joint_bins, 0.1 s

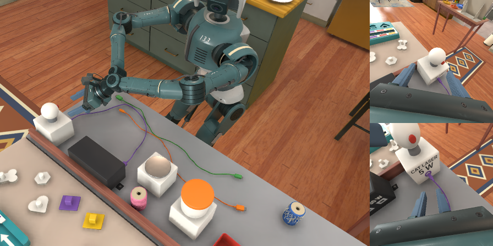R joints 84 14 -101 82 -140 67 85, 623 -25 89, 70 -1 -72, -2 -100 0, 25. L joints 103 23 -115 81 -128 33 68, 688 52 199, 77 -30 -56, -36 -93 0, 78. Torso joints 379. Base. Camera 810 986 1097, -40 -56 -73, -87 47 12

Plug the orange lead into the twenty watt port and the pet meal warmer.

123 115 131 129 129 162 158 58 132 147 128 150 122 132 130 168 128 128 128 128
